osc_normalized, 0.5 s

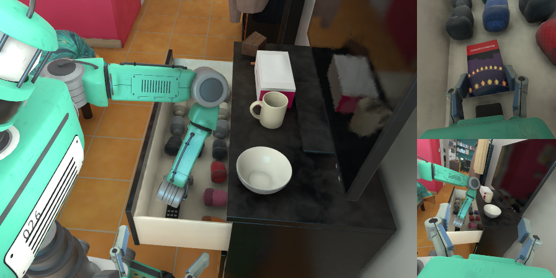R 377 -99 531, 18 98 -9, 98 -18 4, 116. L 275 392 16, -7 74 -67, 100 9 0, 68. Base. Camera 469 -336 1039, -9 67 -73, 99 16 3

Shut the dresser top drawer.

[0.000, 0.000, 0.000, 0.000, 0.000, 0.000, -1.00, 0.003, 0.000, 0.049, 0.000, 0.000, 0.000, -0.42, 0.000, 0.000, 0.000]
